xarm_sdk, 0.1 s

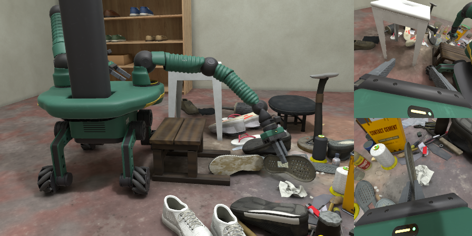R -128 -834 110, -48 -38 -79, -61 80 -1, 11. L 448 3 391, 0 -82 -58, -100 1 -1, 110. Base. Camera -1319 -466 687, 95 8 -30, 8 -100 -3
right.set_servo_cartesian([-128.3, -834.3, 110.5, -179.4, -37.7, -143.1])
right.set_gripper_position(86)
left.set_servo_cartesian([447.5, 2.9, 391.2, -178.6, -54.7, -91.5])
left.set_gripper_position(850)
base.move(0.0, 0.0, 0.0)

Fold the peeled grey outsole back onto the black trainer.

right.set_servo_cartesian([-138.3, -818.5, 114.3, -175.7, -36.5, -154.2])
right.set_gripper_position(72)
left.set_servo_cartesian([447.6, 3.1, 391.2, -178.6, -54.8, -91.6])
base.move(0.1, -0.1, 0.0)
